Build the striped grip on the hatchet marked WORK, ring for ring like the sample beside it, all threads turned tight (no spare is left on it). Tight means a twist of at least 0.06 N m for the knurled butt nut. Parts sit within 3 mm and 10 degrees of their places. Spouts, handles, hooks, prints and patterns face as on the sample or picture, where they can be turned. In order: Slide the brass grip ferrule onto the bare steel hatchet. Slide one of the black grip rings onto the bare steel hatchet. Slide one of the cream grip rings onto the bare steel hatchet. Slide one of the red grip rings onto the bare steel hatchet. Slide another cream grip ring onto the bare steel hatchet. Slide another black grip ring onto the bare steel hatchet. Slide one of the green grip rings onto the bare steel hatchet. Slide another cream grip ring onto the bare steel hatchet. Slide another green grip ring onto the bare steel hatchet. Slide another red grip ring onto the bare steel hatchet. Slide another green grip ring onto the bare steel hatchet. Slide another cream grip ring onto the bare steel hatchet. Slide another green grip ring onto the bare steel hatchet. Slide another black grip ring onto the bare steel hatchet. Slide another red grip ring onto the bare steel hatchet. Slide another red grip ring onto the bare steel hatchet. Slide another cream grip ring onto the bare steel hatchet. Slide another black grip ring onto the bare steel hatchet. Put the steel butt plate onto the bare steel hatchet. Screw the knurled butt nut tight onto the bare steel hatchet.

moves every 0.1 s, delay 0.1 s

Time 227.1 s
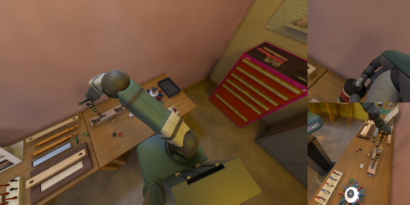C557 R378677359472594481444500583013t517526606i518564608m506544569e468570313

R502500501501499499500t500499500
R510499507500502500500t500497500i500503500
R519498512499505501500t499495500i499506500
R530507510500504500500t500494500i499509500m500500503
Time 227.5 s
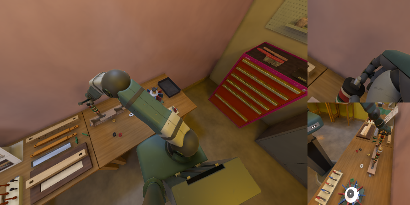C557 R380677360473595482444500583016t517524606i518567608m506544569e469569313

R538518504501502498500t500496500m500500504
R542530497502499496500t500498500m500500504
R543536493503497495500
R543539490503496495500m500500502
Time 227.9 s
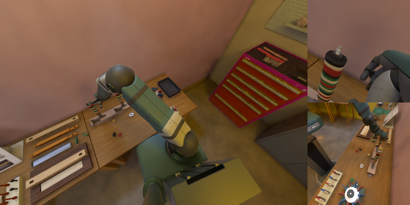C557 R395683362474595484446500584026t516519606i516575608m506544572e473567315

R543539490503497495500
R543541493503497495500
R542542495503497495500
R541543499503498495500
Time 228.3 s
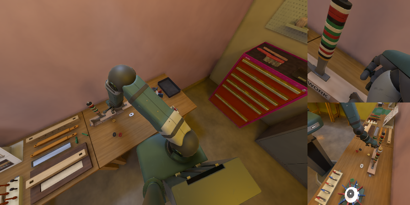C557 R413700358482597487442500582026t516518606i516576608m506544574e473571320

R540544503504498496500
R539546507504499496500
R537546510503499495500
R535545512503500495500
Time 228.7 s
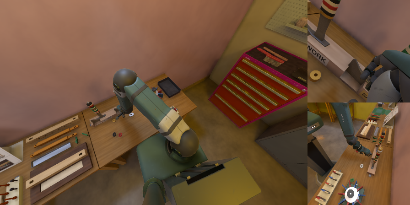C557 R430719359489599492440500580026t516518606i516576608m506544574e472582328

R532541512503500496500
R526533510503500497500
R519523507502500498500
R511512504
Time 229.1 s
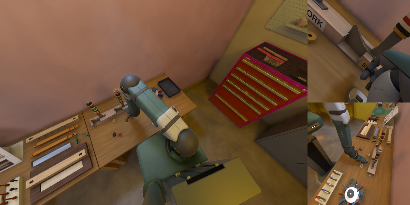C557 R443737363495600496440500580026t516518606i516576608m506544574e474597336

hold
hold
hold
R500503508500501500500
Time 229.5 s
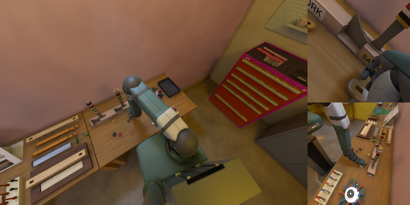C557 R446740364496600497440500580026t516518606i516576608m506544574e475600337

R500507514500502500500
R500509512
R500509505t500505500i500495500
R500509501
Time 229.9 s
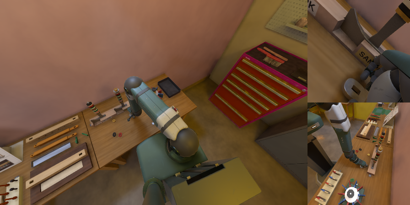C557 R446742368496600497441500581026t516519606i516576608m506544574e476602339

R500508500t501504500i501495500
R500504501i501495500
Ri501495500
Rt500498500i500499500
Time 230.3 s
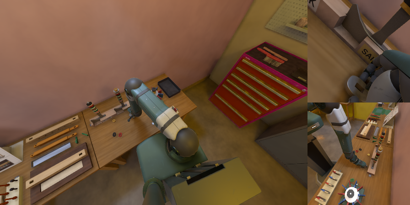C557 R446745368496600497441500581018t517523607i517569608m506544574e476605339

Rt500500499i500499499m500500499
Rt500502499i500499499m500500497
Rt500504499i500497499
Rm500500497
Rm500500497
R500500500500501501500m500500497
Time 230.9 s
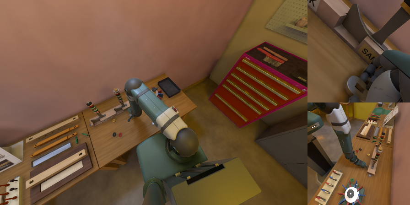C557 R446745368496600497441500581017t517524606i517568607m506544571e476606339

R500501500497507504500i501496499m500500497
R501501500494514508500m500500497
R501501500493521514500
R502502500492525519500
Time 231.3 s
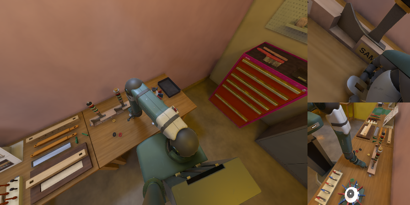C557 R446745368491599494447500585017t517524606i517568608m506544568e477606339

R502502500493523518500
R501500500495516514500
R499488499498508508500
R496473499500502503500
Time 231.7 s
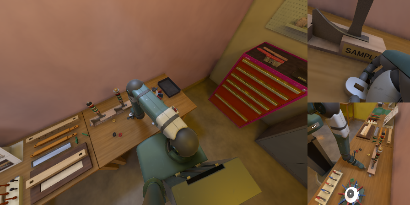C557 R445745368464593492478500598016t517525606i518568608m506544566e477609340

R487456496500497500500
R479446492500493498500
R473441490501492498500
R472440490501491498500
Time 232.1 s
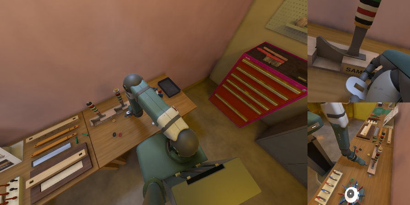C557 R440729366462592491476500597016t517525606i518568608m506544566e476594337

R472440489501491498500
R472441489500492498500
R471441489500492498500
R468443490501492497500
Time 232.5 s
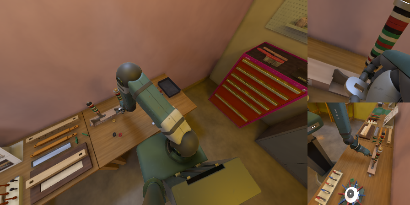C557 R429704362467593488465500594016t517525606i518568608m506544566e478571326

R462447494501491498500
R455453498501491498500
R447461502501492498500
R443468505501492498500
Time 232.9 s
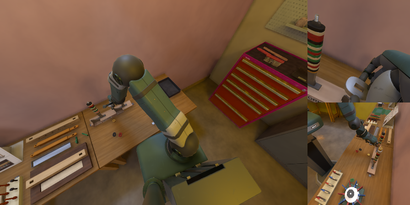C557 R414681360472595485453500588016t517525606i518568608m506544566e481558315

R441474507501492498500
R443477508501493499500
R454482507501495499500
R467487505501497500500
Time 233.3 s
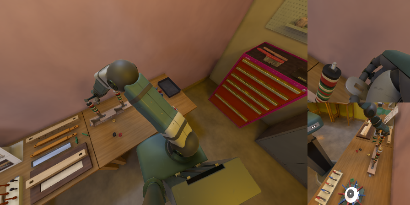C557 R390670363477596483444500583016t517525606i518568608m506544566e476561312

R483493502501498500500
hold
hold
R501500500
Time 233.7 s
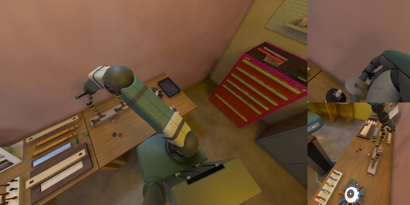C557 R381666364478596483441500580016t517525606i518568608m506544566e472565313

R500500500500500501500
R497501494
R495502488499499501500
R494502486
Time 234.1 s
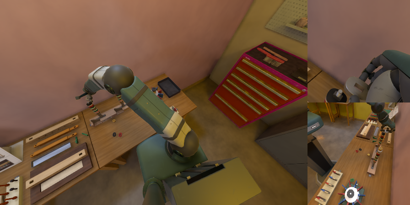C557 R381666363477596483441500580016t517525606i518568608m506544566e472565312

R494501488499499501500
R496502492
R499503497
R500503499
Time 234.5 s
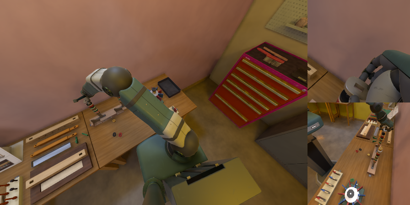C557 R378667359477596482440500580016t517525606i518568608m506544566e471565311

R500503500
R500504500
R501504500
R501503500
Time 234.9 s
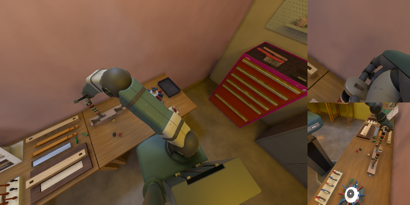C557 R378669358477596482439500580016t517525606i518568608m506544566e470566311

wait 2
R500499500
hold
R500502500501499500500
R500505500501498499500
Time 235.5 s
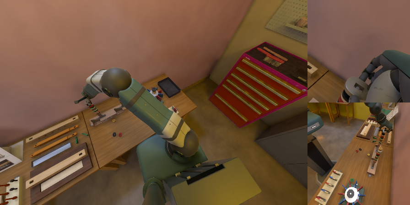C557 R378670358477596482440500580016t517525606i518568608m506544566e470566311

R500507500
R500507500501499499500
R501507500501498499500
R501507500501498498500
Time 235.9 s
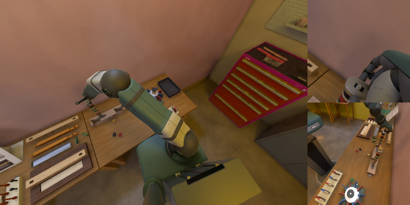C557 R378673358478596483438500578016t517525606i518568608m506544566e469568311

hold
hold
R501500500
hold
Rt500501500i500497499
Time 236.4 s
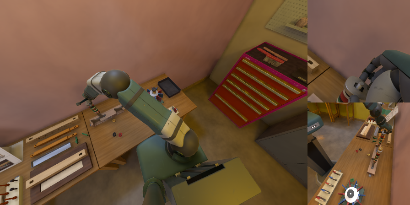C557 R378674358480597483436500577016t518524606i518568608m506544566e469569312

R500500500501499500500i500499500
Rt500499500i500501500
R500500500501499499500t499496500i500503500
R502499501t499499500i500500499
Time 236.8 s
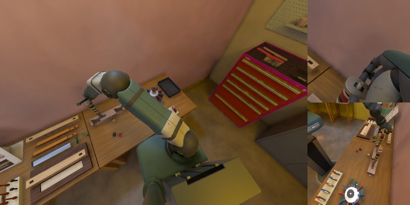C557 R378674359480597484436500576018t518524607i517570608m506544566e469569312

R509498507500502500500t500498500i500502500
R516499513499504501500t500499500
R521510510501501499500i500502500m500500502
R522524504503496496500m500500505
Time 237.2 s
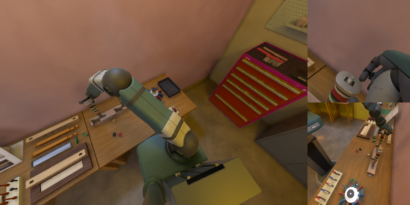C557 R383674362480597484438500578021t517521607i517572608m506544566e470568313

R521539496506491493500t499500500i499501500m500500506
R519549490508486492500m500500505
R518553487509484492500
R518553486509484493500m500500502
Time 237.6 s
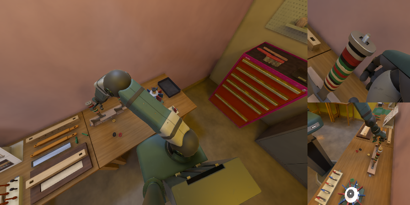C557 R392692360492599491426500568022t517521607i517573608m506544573e469572315

R518552486509484493500
R518553486510484494500
R518553487510483495500
R518552486510484495500
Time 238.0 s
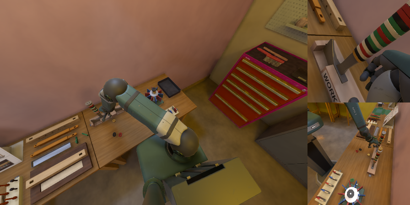C557 R400715354502600505412500548022t516521606i516573608m506544574e464584317

R517549487510485496500
R515545488510486497500
R512535490508489498500
R509525493505493498500
